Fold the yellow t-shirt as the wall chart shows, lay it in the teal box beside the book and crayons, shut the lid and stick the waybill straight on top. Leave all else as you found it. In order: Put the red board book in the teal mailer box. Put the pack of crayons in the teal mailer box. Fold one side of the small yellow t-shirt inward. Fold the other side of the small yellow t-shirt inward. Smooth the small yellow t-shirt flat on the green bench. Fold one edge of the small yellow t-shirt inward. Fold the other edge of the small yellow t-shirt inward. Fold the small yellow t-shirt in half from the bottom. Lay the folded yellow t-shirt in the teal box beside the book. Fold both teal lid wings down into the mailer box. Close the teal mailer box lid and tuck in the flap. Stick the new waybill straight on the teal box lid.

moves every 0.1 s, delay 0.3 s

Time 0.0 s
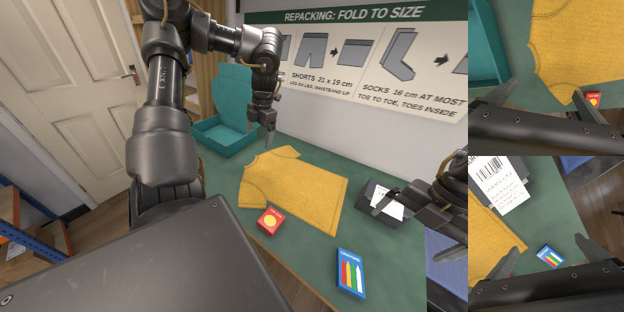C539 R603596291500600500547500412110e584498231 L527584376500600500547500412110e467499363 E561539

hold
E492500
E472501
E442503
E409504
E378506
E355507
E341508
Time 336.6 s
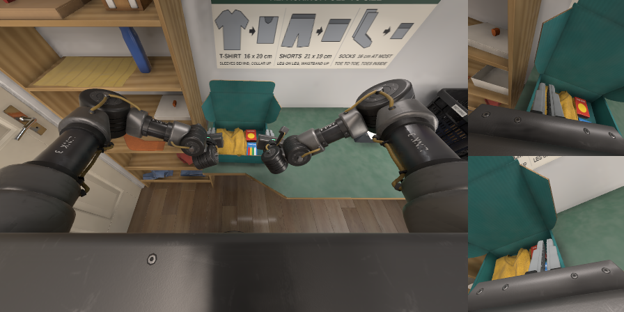C557 R544637369510537592598510485006e597565324 L479637374501537593599489503005e420572329 E500557

Re504511496
Re503511497
hold
hold
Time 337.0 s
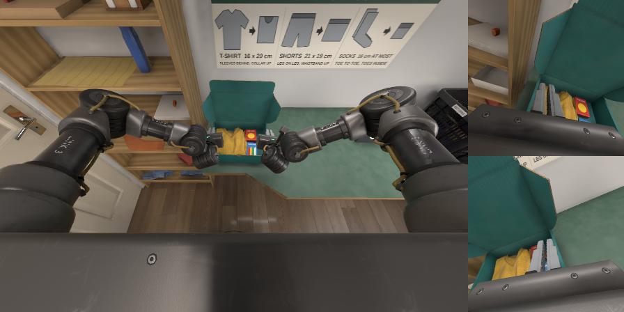C557 R544637369510537592598511485006e599569323 L479637373501537593599489503005e420572329 E500557

R500499500
hold
hold
B499500500
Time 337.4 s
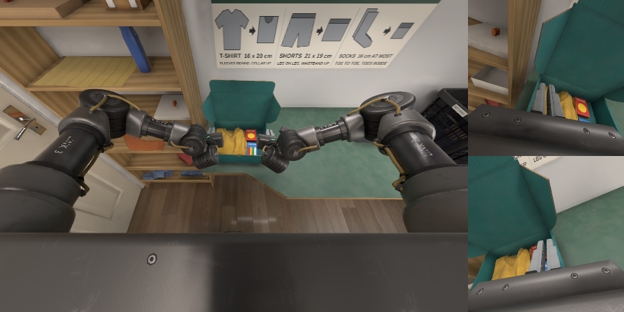C557 R544637369510537592598511485006e600571322 L479637373501537593599489503005e420572329 E500557

B491500500
B476500500
B460500500
B450500500
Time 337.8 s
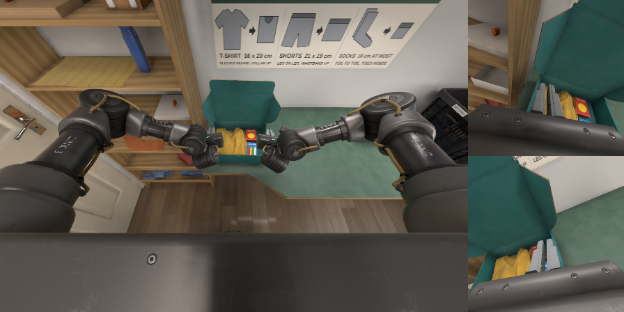C557 R544637369510537592598511485006e600571322 L479637373501537593599489503005e420572329 E500557

B449500500
B455500500
B468500500
B486500500
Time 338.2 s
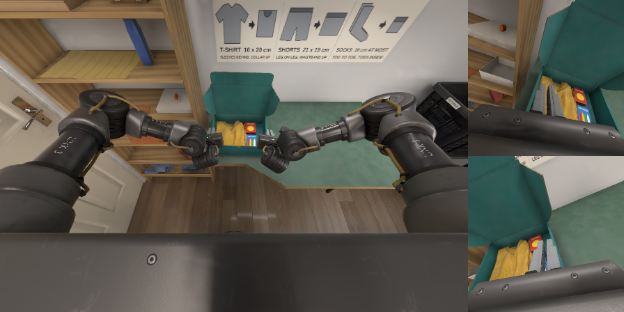C557 R544637368510537592598510485006e600571323 L479637373501537593599489503005e419572330 E500557

hold
hold
hold
hold
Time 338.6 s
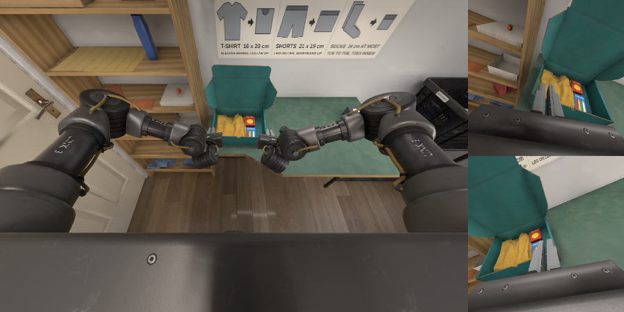C557 R544636369510537592598511485006e600571322 L479637374501537593599489503005e420572329 E500557

hold
hold
hold
R500495509498500500503 L500495509498500500503
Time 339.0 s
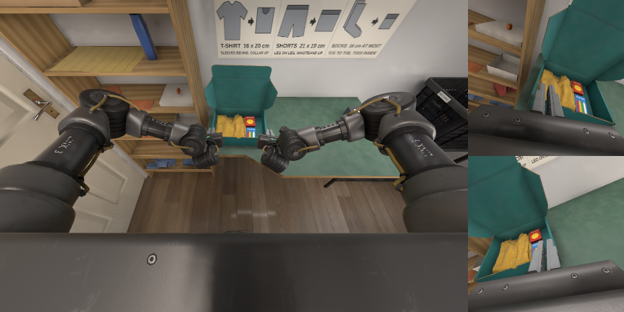C557 R544636369510537592598511485006e600571322 L479636374501537593599489503005e420572329 E500557

R500488515496500500504 L500488515496501501504e487494497
R501484519494499499500 L500483519494501501500e481496497
R501486519494498499500 L500485519494502502500e480500495
R501485521494498499500 L499486519494502502500e484504494
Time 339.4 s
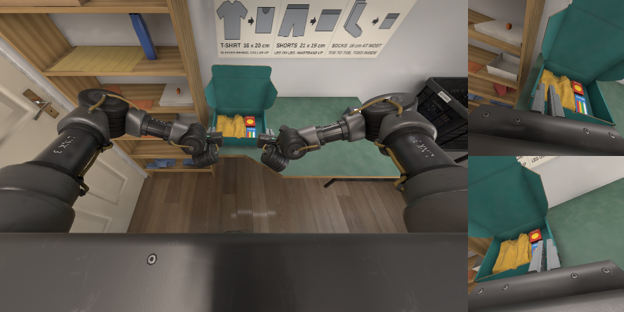C557 R544635371510539592598510485008e601571321 L479636375501538592599489503009e419572328 E500557

R501485521494497498504 L498486520494502502504e486506494
R502486520494497498500 L498486519494503502500e491503495
R501485519495497498500 L499485518494503503500e495499500
R501486518494497498500 L499486518494504503500e499493501
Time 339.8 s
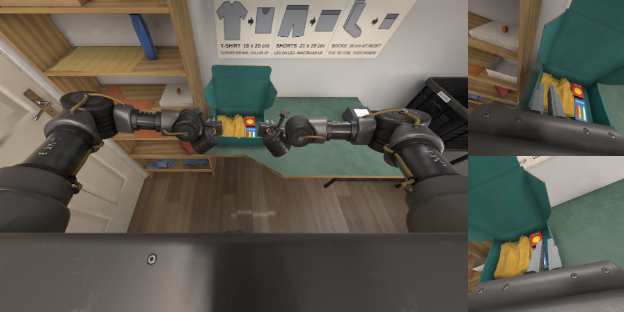C557 R545629380509547588599507486013e609581314 L479629384502547588600492502013e411572327 E500557

R502486518494496497503 L499487518494504503503e502489502
R503487518494496497500 L497488518494504503500e502485503
R502487518494496497500 L498488517494504503500
R502488516494496497500 L498487517494504504500
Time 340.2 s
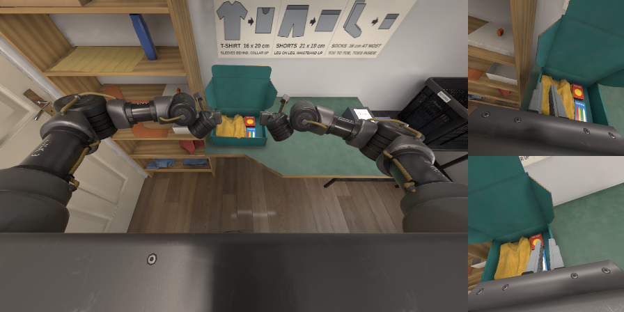C557 R545625386507553584599504489016e609586313 L478625390504553585600496498016e410572327 E500557

R502488516493495497504 L498488516494504504504
R503488516493495497500 L497488516493505504500
R503489516493494497500 L497489516493506504500
R503489516494492496500 L496489516493508504500
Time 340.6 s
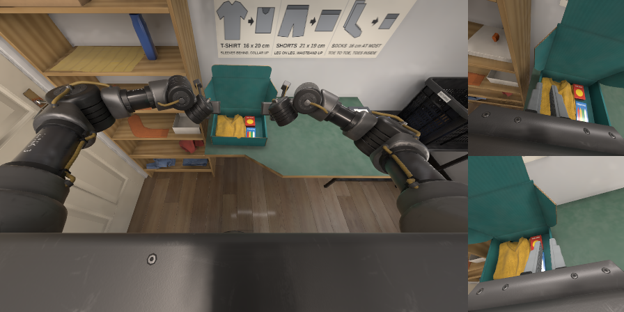C557 R546620392504560580600499495020e606585315 L478620397505560580600501493020e411566328 E500557

R505489515493490496503 L495490516494509504503
R506489515493489496500 L495489515494511504500
R507489515493488496500 L494490515493512505500
R507491514493486495500 L494490515493513505500
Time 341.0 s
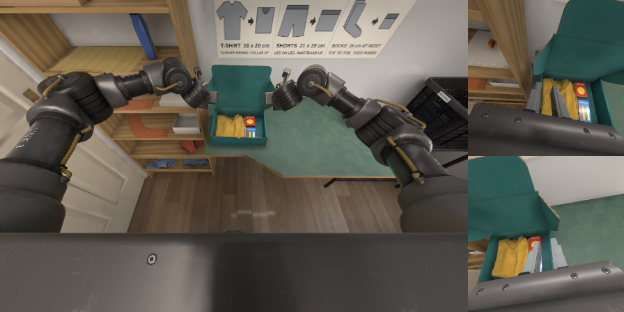C557 R547616399500567575600495505023e604579318 L477616403509567574599505484023e412560329 E500557

R508490514492485495503 L494491515493514506503e505481503
R509491514492484495500 L494491514493515506500
R509491514492484495500 L493491513492516506500
R510492513492483494500 L493492513492516505500
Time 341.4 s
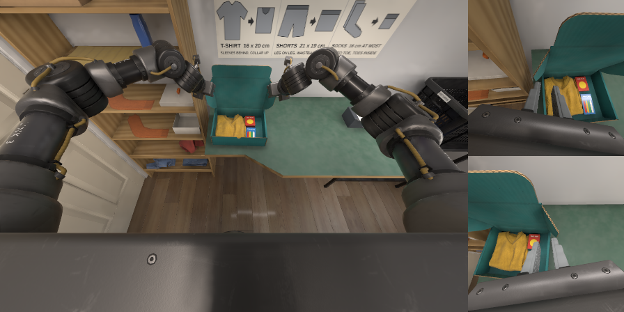C557 R551612405491575566596490525026e604570320 L474612410516575564593510465026e412553330 E500557

R508492512492483495500 L493491513493516505500
R505494507495488497500 L495494508495511504500
R503497503498495498503 L498497503498505502503
hold
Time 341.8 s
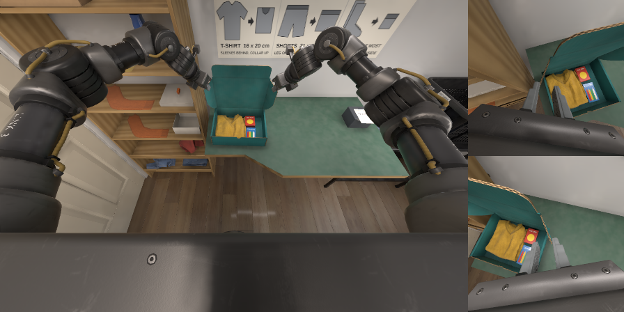C557 R554608410483582554587488547026e600561324 L472609415523582552583512445026e417547331 E500557

R500499499
R499500499
hold
hold
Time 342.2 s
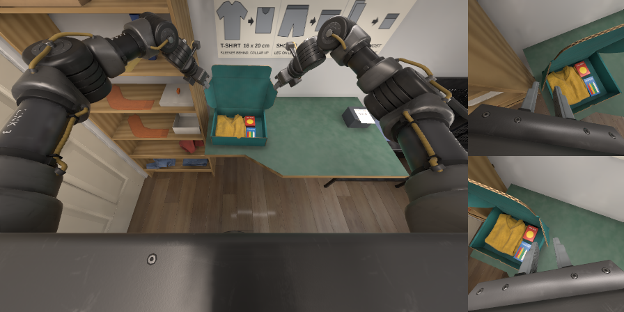C557 R555608411482584552585487551029e599559324 L471608416524584550580513441029e419545331 E500557

hold
hold
R499505504500500500497 L501505504500501500497
R497511508500499500494 L503512508499502500500
R496516510 L504516511499502500500
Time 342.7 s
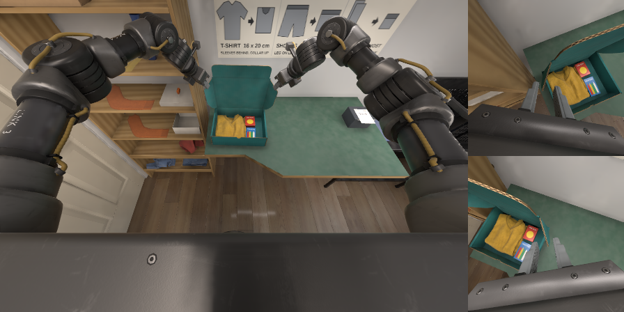C557 R555608411482584552585487551029e599559324 L471608416524583550580513441029e419546331 E500557

R497516511499499500492 L504516511500502501495
R498514509499499500500 L504513510500502501500
R498511507500499500500 L504511508500502500497
R498509505500499500495 L502509506500501500500
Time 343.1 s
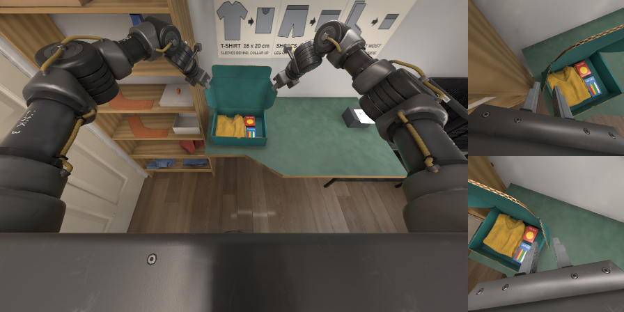C557 R554612414481584551585487552029e595560325 L472612419525584548579512439021e425548332 E500557

R498508505500499500495 L502508505500501500500
R498505504 L502505504
R499504503 L501504503
hold
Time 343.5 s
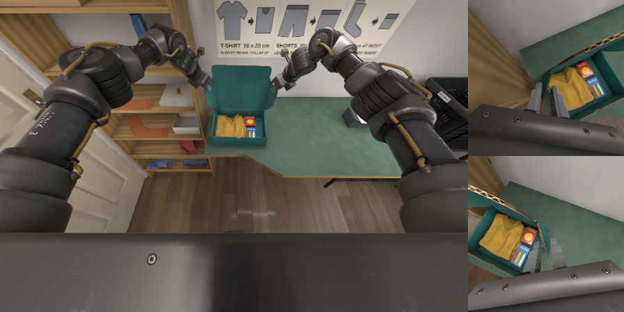C557 R553617417480584550584488553016e591561327 L474617422525584548577512438018e432551333 E500557

L500500500500500500497
hold
R500499500500500500495
L500500500500500500493
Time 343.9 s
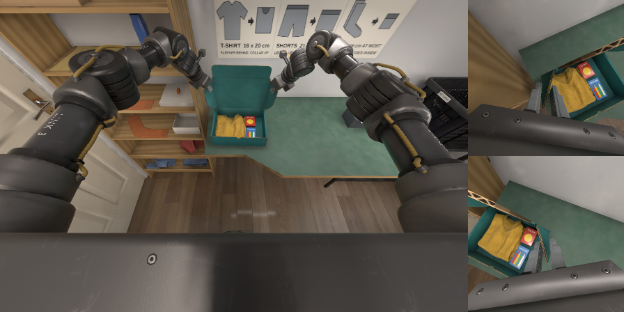C557 R553618418480584550584488553016e590561326 L474618423525584548577512437018e433551333 E500557

hold
hold
hold
hold
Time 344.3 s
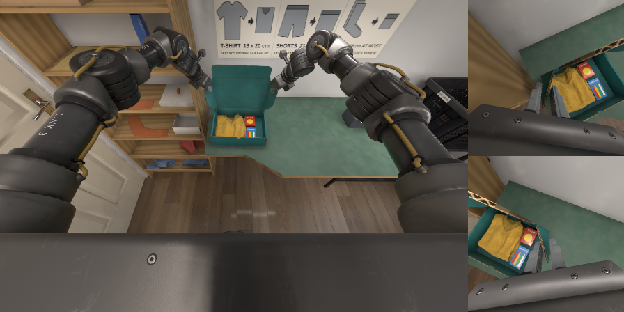C557 R553618418480584550584488553016e590561327 L474618423526584547577512437018e434551333 E500557

hold
hold
R500500500500500500497 L500500499500500500497
hold
hold
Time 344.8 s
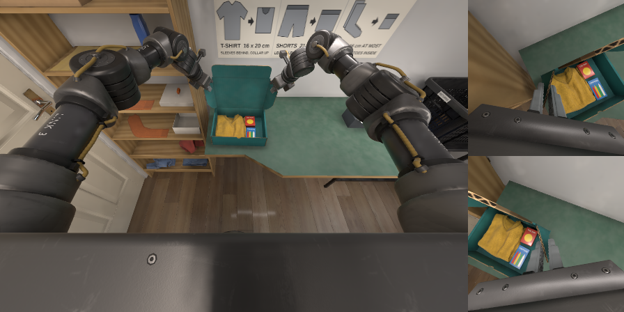C557 R553618418480584550584488553011e590561327 L474618423526584547577512437011e434551333 E500557

hold
R500500499500500500494 L500499500500500500494
hold
hold
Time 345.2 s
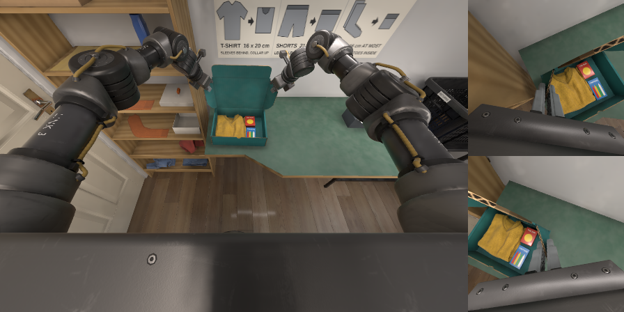C557 R553618418480584550584488553006e590561327 L474618423526584547577512437006e433551333 E500557

L499500500500500500500
hold
R501500500
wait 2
R500500499500504501500 L500500499500496499500
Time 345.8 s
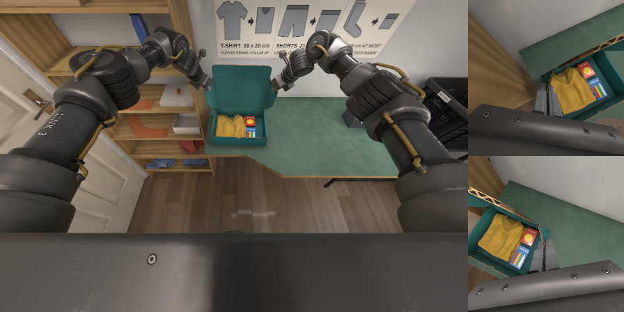C557 R553618418481584550583487554002e590561327 L474618423525584548577513437002e434551333 E500557

R499500498501508502500 L501500497500492498500
R497501496501513503500 L503501496500488497500
R496501496501515504500 L503501495500486496500
R495501496501517505500 L504501495501483496500
R495501496501519505500 L505501495501481495500
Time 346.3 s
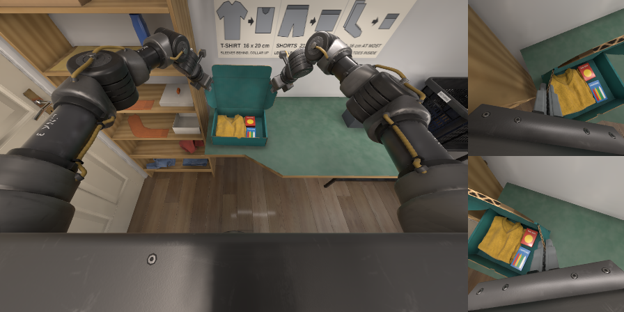C557 R552618417483584552587488548002e591562326 L475618422523584550581512442002e432552333 E500557

R494501496501520505500e496506500 L506501495501481495500
R494501496502520505500 L506501496501480495500
R494501496502520505500 L506501496501481495500e507503500
R494501497502519505500 L506501496501481495500e511500501
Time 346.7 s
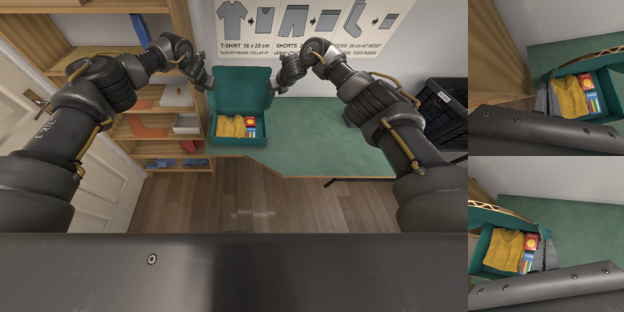C557 R550618416492582557597493523002e591567326 L477619420514582556594507465002e430555333 E500557

R494501498501518505500 L506501497500482495500e514501501
R494501498501516504500 L506501497500484495500
R495500499501514504500 L505500498500486496500
R496501499501511503500 L504501498501489497500
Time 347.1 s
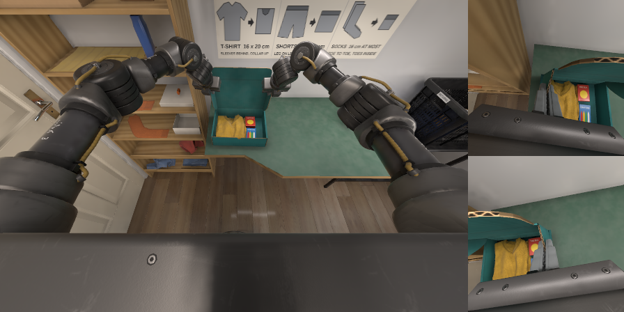C557 R548619415501580560600499500002e588568326 L478619419506580559599502487002e432555333 E500557

R497502497503506502500 L502502496502494498500
R498503495504502500500 L501503494504498499500
R499504492506500500500 L500505492506500500500
R499505490507500500500 L500505490506501500500
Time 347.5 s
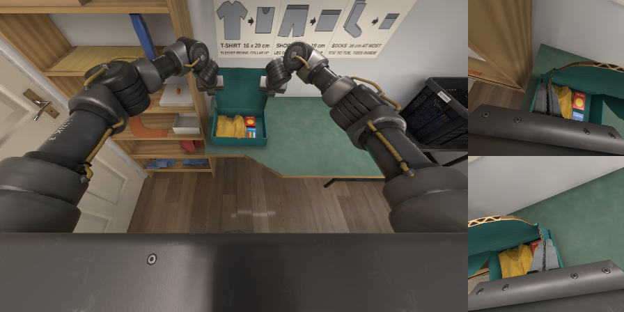C557 R546619414508580560598503483002e584570327 L480619418499580561600497505002e437557333 E500557

R499506488508499499500 L500507489507501500500
R499507487509499499500 L500508488508501499500
R499509487510499499500 L500509486510501499500
R498510487511500500500 L500510486510501500500
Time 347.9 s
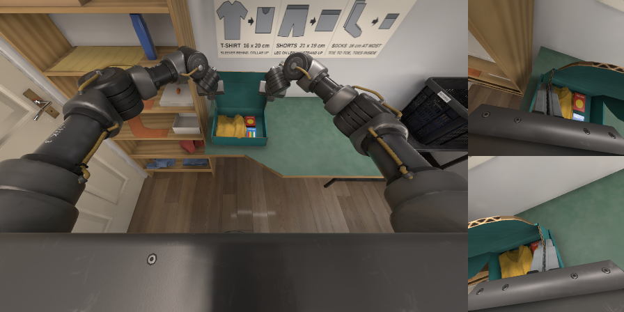C557 R546621411509575566598505482002e588574324 L480621415500574567600496505002e431560332 E500557

R498511486511499499500 L500511486510501500500
R499512485511499499500 L500512486511501500500e483510495
R499513485512499499500 L500513485511501499500e485508495
R498513486512499499500 L500514485512501500500e487507496
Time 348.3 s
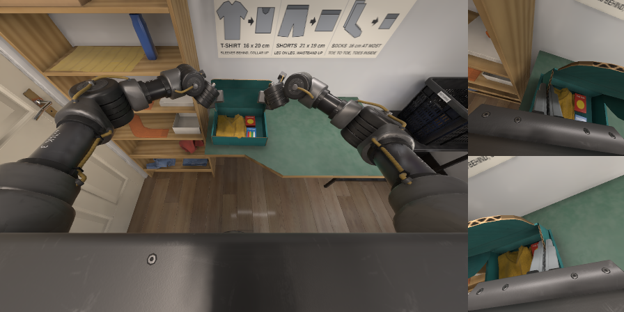C557 R546624406509565576598506483002e596581320 L479624411500565576600495503002e423565331 E500557

R498514487512499499500 L500515486512501500500e493506497
R498515487512499499500 L500515487512501500500e497502499
R498515488512499498500 L501516488512501500500e505497502
R498515489511499498500 L501516489511501500500e513495504
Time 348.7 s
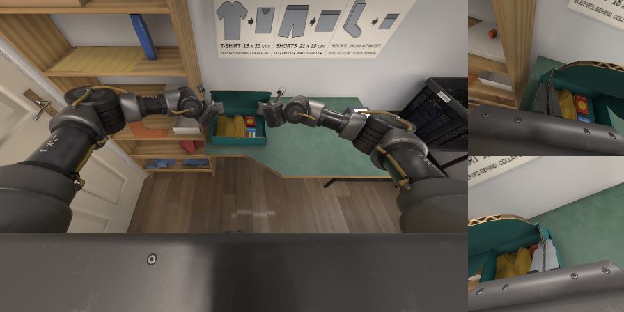C557 R545630401509552585599507485002e603583317 L479629405501552586600494502002e417569329 E500557

R499515490511499498500 L501516490511501500500
R499515491510499498500 L500516491510501500500
R499514493510500498500 L500515492510501501500
R498513494509500499500 L500514493509501501500
